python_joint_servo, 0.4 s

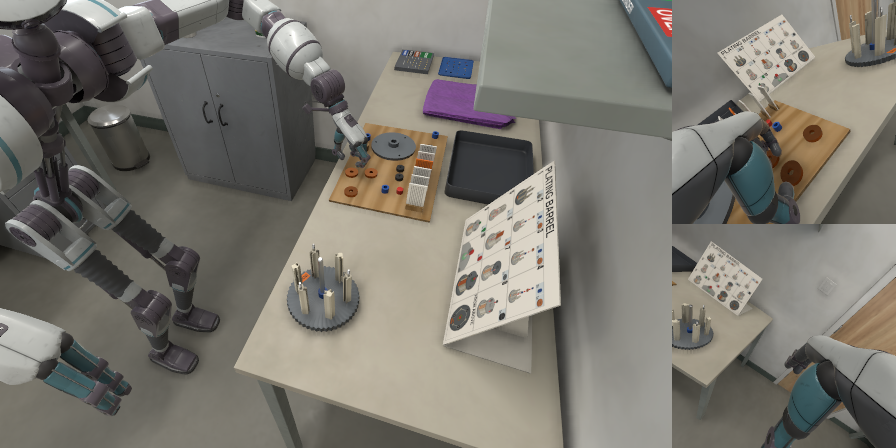R joints 26 66 36 129 72 -98 23, 515 -495 340, 0 0 -100, 100 0 0, 119, tips 21 -14 152, 30 130 154, 6 130 155. L joints 124 76 -122 107 80 -28 12, 675 404 48, 0 -7 -100, -91 41 -3, 30, tips 24 -24 134, 25 -93 136, 9 -55 93. Torso joints 444. Base. Camera 915 -585 844, -20 65 -73, 96 27 -2
right.servo_j([0.451, 1.150, 0.624, 2.247, 1.264, -1.712, 0.401])
right.gripper.move(0.119)
right.move_thumb(0.021, -0.014, 0.152)
right.move_index(0.030, 0.130, 0.154)
right.move_middle(0.006, 0.130, 0.155)
left.servo_j([2.171, 1.324, -2.126, 1.869, 1.405, -0.485, 0.207])
left.gripper.move(0.030)
left.move_thumb(0.024, -0.024, 0.134)
left.move_index(0.025, -0.093, 0.136)
left.move_middle(0.009, -0.055, 0.093)
torso.move(0.444)
base.move(0.000, 0.000, 0.000)

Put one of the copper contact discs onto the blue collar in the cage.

right.servo_j([0.451, 1.152, 0.622, 2.247, 1.264, -1.711, 0.401])
left.servo_j([2.166, 1.321, -2.127, 1.863, 1.401, -0.484, 0.205])
left.move_index(0.024, -0.093, 0.135)
